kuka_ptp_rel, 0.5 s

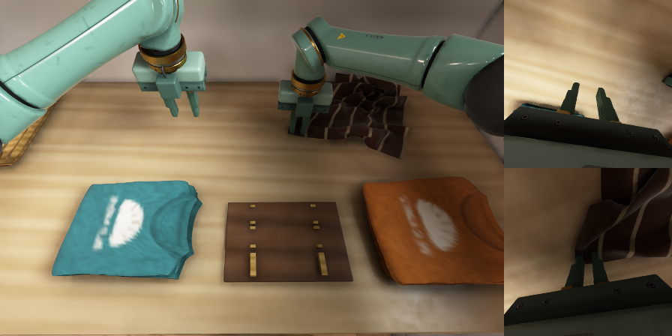R joints 100 14 -103 59 -113 92 -156, 635 -115 794, 0 0 -100, -12 -99 1, 16. L joints 88 26 -65 90 115 -130 104, 588 137 894, 13 0 -99, 1 -100 0, 33. Torso joints 214. Base. Head 0 54. Camera 195 0 1237, 58 0 -81, 0 -100 0

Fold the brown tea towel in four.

R: PTP_REL {A1 -0.97, A2 -11.89, A3 -0.14, A4 -11.97, A5 1.06, A6 1.25, A7 -0.59}
R: GRIP(15.6)
